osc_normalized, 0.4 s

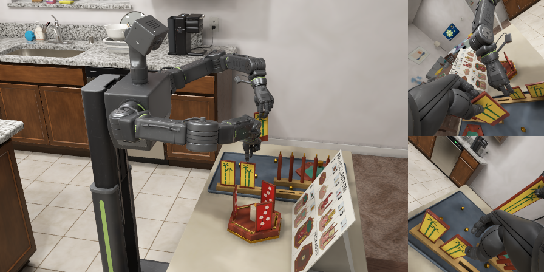R 461 46 165, 0 0 -100, 1 100 0, 26, tips 13 20 104, 20 58 105, 5 59 105, -8 34 56, -18 33 50. L 495 145 303, 2 -3 -100, -50 87 -3, 3, tips 11 -31 104, 18 -46 105, 3 -47 105, -8 -34 56, -18 -33 50. Base. Camera 637 -1466 979, -21 88 -43, 98 22 -2

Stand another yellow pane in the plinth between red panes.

[0.000, -0.006, -0.165, 0.000, 0.000, 0.000, 0.34, 0.000, 0.000, 0.000, 0.000, 0.000, 0.000, 0.000, 0.000, 0.000, 0.000, 0.000, 0.000, 0.000, 0.000, 0.000, 0.000, 0.000, 0.000, 0.000, 0.000, 0.000, 1.00, 0.009, -0.029, -0.010, 0.000, 0.000, 0.000, 0.006, 0.021, -0.001, 0.000, 0.000, 0.000, 0.000, 0.000, 0.000, 0.000, 0.000, 0.000]
